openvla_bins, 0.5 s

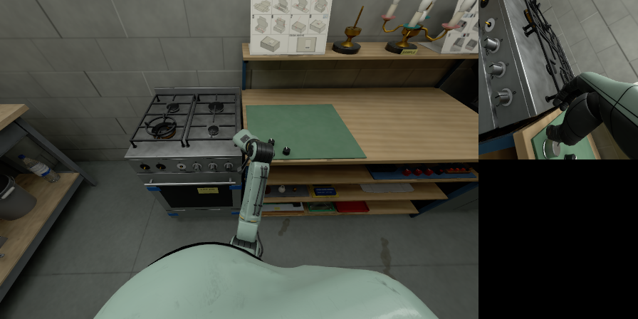R 29 -55 831, 19 21 96, -61 -75 28, 43, tips 20 25 148, 31 87 150, 8 87 150, -13 48 79. Base. Head -29 50. Camera 1531, 0 -64 -77

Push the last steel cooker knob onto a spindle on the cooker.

172 119 129 73 92 100 96 128 128 128 128 128 128 128 128 128 128 128 128 128 128 128 128 128
